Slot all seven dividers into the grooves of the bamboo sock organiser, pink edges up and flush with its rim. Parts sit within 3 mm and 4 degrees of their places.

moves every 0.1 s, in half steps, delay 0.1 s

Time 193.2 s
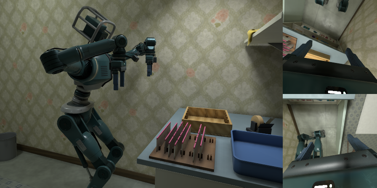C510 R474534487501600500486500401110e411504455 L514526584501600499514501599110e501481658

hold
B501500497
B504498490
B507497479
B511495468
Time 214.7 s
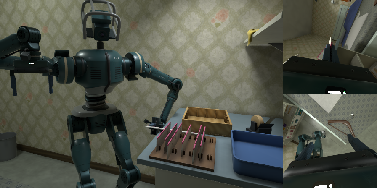C510 R396534438500600499414500449110e331504467 L515597526463474411490596475003e560542592

L497476499502500499500
L497458497
L497444497504500498500
L496426495507502497500
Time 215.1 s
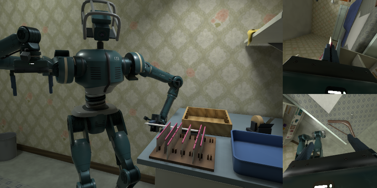C510 R396534438500600499414500449110e331504467 L514590526463475411490597477003e561538594

L497412497508504494500
L502412495516518491500
L510418493525536487500
L519438494527548482500
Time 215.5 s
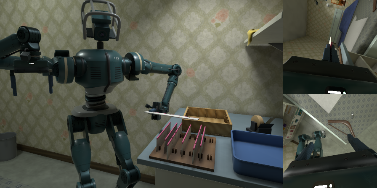C510 R396534438500600499414500449110e331504467 L514574525457484411493599486003e560519607

L529458492527554477500
L534472494528556475500
L538478497527556471500
L539484498523556468500
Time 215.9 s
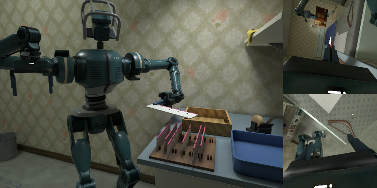C510 R396534438500600499414500449110e331504467 L521563523423514438512599508003e555507615

L543490499519556468500
L546496500516556467500
L548498499511556465500
L550498500505556463500
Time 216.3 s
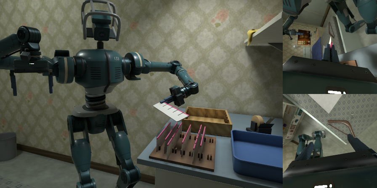C510 R396534438500600499414500449110e331504467 L530561523412542477540591510003e561513607

L552498499503558462500e528518424
L552500499499558463500e524510424
L553500496495558463500
L553504496490556463500
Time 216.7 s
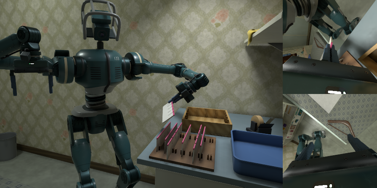C510 R396534438500600499414500449110e331504467 L542560522426566512565575488003e567518591

L555504496486558463500
L552504495483558466500
L553504492479558468500
L553504487476556471500
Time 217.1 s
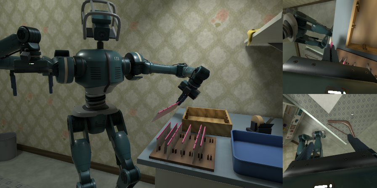C510 R396534438500600499414500449110e331504467 L554561521456585529570552452003e569518580

L553502487474556474500
L551502486473558479500
L547502488475560483500
L544504490478562490500
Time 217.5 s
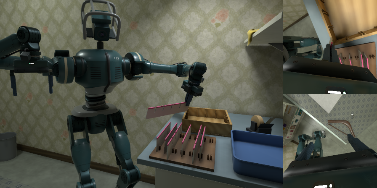C510 R396534438500600499414500449110e331504467 L565561518485596524549528418003e569517580

L542504490480564494500
L539504489481564497500
L537502490482566499500
L537502490484566503500
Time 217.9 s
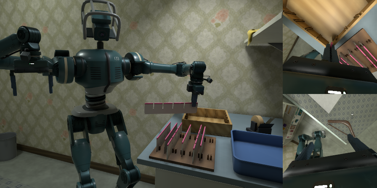C510 R396534438500600499414500449110e331504467 L574562516499599513506513401003e568516583

L536504488485566505500
L533504490486566504500
L530502493489568505500
L524502496493568505500
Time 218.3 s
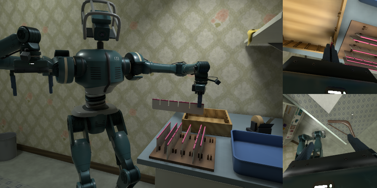C510 R396534438500600499414500449110e331504467 L582562514501600502457502410003e568516586

L521504497497568503500
L518504496499568503500e502492495
L518504496501568502500e501494493
L519504498500566500500
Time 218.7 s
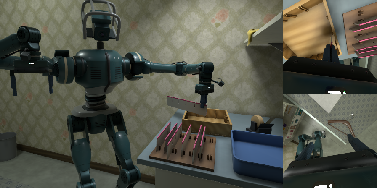C510 R396534438500600499414500449110e331504467 L587563513499600500418499443003e568515586

L515506500500568500500
L514504498499566503500
L513504499501566502500
L508504499501560502500
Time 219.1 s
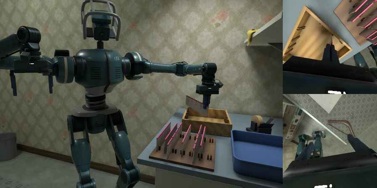C510 R396534438500600499414500449110e331504467 L590564512499600500401499490003e568516585

L506504499500552500500
L504502500500542500500
L504502500500532500500
L502502499500518500500
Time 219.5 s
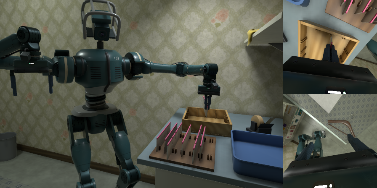C510 R396534438500600499414500449110e331504467 L591565512499600500404500526003e568516584

hold
L500500500502502499500
hold
hold
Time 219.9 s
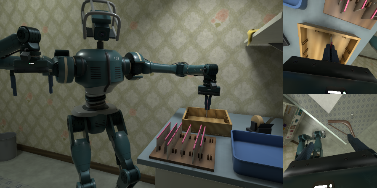C510 R396534438500600499414500449110e331504467 L592565512500600500405500532003e568516584

L499508498498500501500
L499518498
L502520499
L502518499
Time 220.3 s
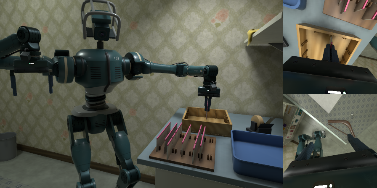C510 R396534438500600499414500449110e331504467 L592567512499600499405499532003e568517584

L500518500
L500522500
L500528500
L500534500
